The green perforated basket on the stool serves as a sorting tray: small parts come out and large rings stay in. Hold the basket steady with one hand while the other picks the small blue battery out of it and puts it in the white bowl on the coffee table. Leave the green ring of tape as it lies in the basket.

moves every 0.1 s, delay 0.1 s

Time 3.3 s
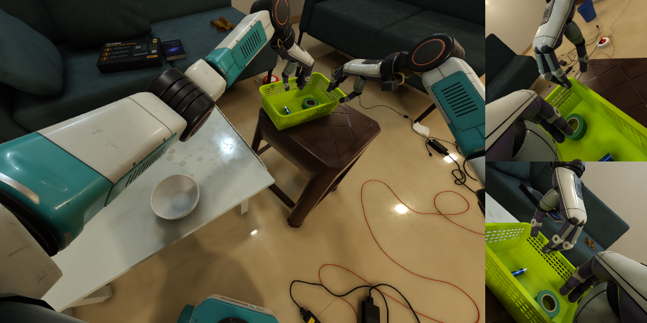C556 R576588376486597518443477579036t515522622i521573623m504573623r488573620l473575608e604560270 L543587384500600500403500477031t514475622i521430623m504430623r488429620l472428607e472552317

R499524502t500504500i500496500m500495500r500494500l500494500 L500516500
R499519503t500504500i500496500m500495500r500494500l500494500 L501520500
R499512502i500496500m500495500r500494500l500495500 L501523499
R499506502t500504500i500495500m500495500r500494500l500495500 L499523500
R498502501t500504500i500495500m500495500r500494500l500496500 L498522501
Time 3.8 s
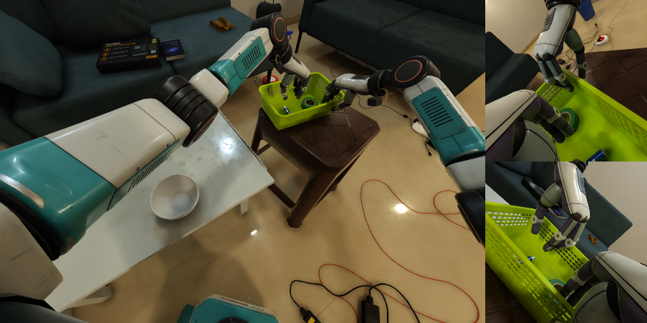C556 R575599377486597518443477579022t515528622i521567623m504565623r488563620l473566608e600564271 L543597385500600500403500477031t514475622i521430623m504430623r488429620l472428607e474555315

Rt500504500i500495499m500495500r500494500l500496500 L499519502
R499499500t500504500i500495499m500495500r500494500l500496500 L500515501
Rt500504500m500495500r500494500l500496500 L500511500
Rt500504500i500499500m500495500l500496500 L500507500e499498502
Rt499504500m500495500l500495499 L500503500
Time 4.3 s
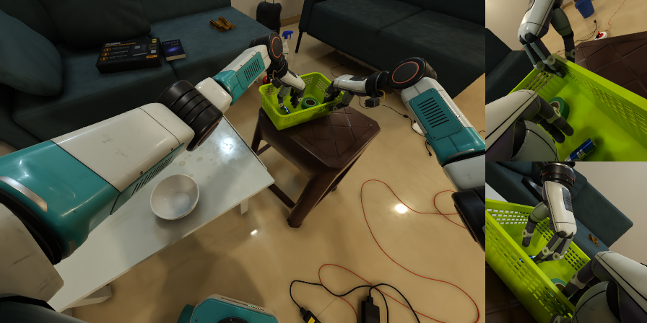C556 R575600378486597518443477579009t516534622i521560622m504557623r488554620l472560608e600564271 L543607385500600500403500477031t514475622i521430623m504430623r488429620l472428607e476556314

Rt499504500m500495500l500495499 L501500500
R501499499t500504500i500498500
Rt500505500i500496499l500499500
R500499500t500505500i500496499l500501500 L501501500t500498500i500503500m500502500r500503500l500505500
Rt500499500i500496499 L501505500t500494500i500506500m500505500r500506500l500508500
